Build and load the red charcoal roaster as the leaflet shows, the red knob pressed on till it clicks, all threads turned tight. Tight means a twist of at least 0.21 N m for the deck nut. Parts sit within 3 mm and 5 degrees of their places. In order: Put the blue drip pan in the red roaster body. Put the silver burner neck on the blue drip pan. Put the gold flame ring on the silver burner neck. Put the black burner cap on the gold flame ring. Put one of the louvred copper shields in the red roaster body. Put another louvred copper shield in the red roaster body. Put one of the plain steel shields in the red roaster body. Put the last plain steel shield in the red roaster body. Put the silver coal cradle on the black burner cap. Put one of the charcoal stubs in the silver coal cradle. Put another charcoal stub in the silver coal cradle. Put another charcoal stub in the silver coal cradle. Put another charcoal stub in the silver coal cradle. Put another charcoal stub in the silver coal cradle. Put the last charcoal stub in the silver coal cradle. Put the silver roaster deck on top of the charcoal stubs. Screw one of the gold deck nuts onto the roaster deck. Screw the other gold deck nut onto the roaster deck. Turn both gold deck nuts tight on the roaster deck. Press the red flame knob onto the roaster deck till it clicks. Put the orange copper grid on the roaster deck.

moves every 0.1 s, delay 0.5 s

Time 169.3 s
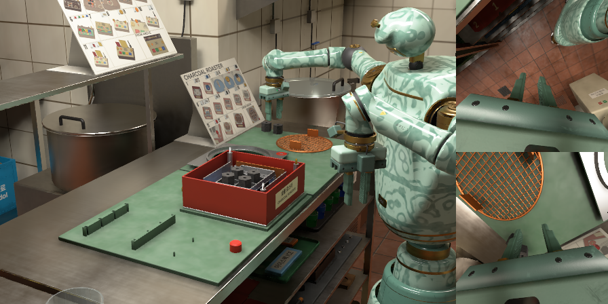C519 R544658806500600500420500440041e614597790 L570637557500600500596500528025e625603516

hold
hold
hold
hold
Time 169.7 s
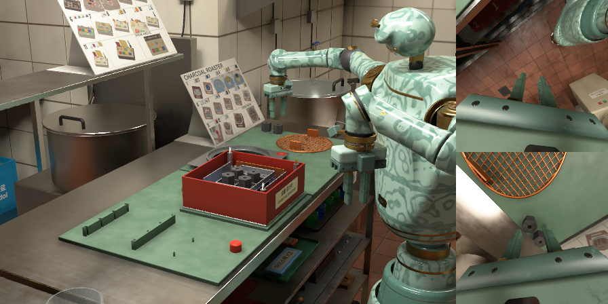C519 R548661824500600500417499444041e612599790 L570637557500600500596500528025e625603516

R500500500
R500501500500499500512
R500504501500493500500
R500507501500486500500
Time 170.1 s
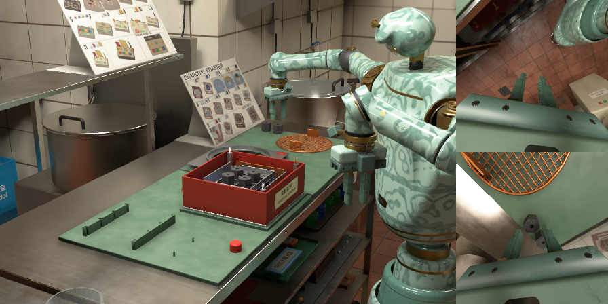C519 R548664825500600500417500444041e612599790 L570637557500600500596500528025e625603516

R500513501500487500500
R501518501500492500500
R501518501
R501513500500499500500
R500506500
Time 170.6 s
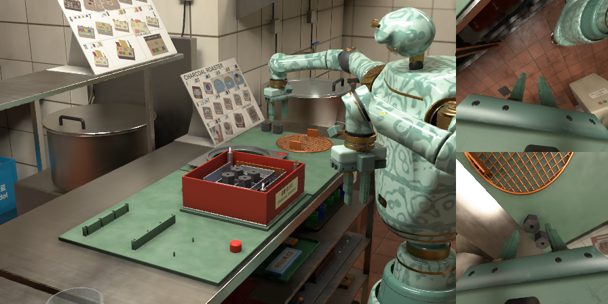C519 R548665825500600500421500439053e611600790 L570637557500600500596500528025e625603516

hold
R500500500
hold
R501500500500500500476
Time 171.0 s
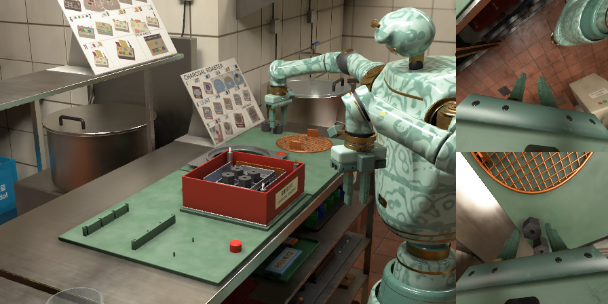C519 R548672826500600500428500431053e610601790 L570637557500600500596500528025e625603516

hold
R500499500
hold
R500498500
R500489500
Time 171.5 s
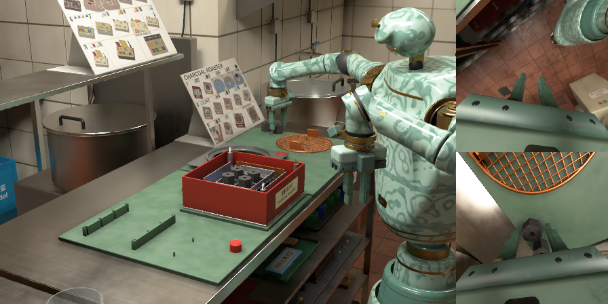C519 R548673826500600500428500431053e610602790 L570637557500600500596500528025e625603516

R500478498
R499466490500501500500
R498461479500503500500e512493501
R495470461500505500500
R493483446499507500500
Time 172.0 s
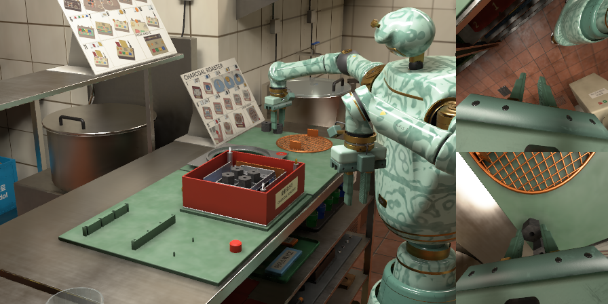C519 R548672826500600500428500431034e610601790 L570637557500600500596500528025e625603516

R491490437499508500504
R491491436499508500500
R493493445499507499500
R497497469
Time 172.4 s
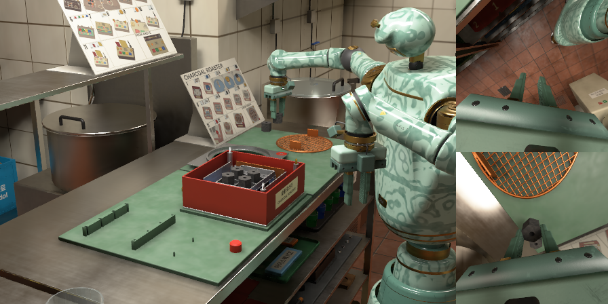C519 R547659820499600501426500433035e613599790 L570637557500600500596500528025e625603516

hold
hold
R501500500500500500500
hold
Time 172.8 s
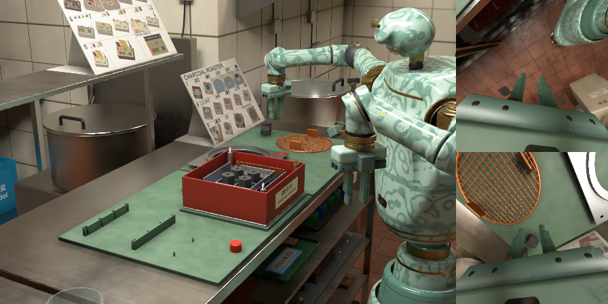C519 R544654795499600501419500441029e616596790 L570637557500600500596500528025e625603516

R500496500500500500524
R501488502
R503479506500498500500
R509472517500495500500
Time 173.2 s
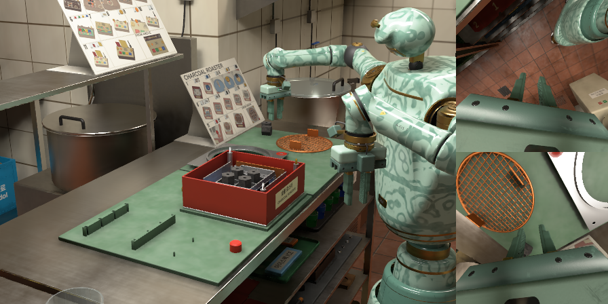C519 R543654790500600500418500443029e615596790 L570637557500600500596500528025e625603516

R514472525500492500500
R515477528500491500500
R513484525500492500500
R510491519499494500500
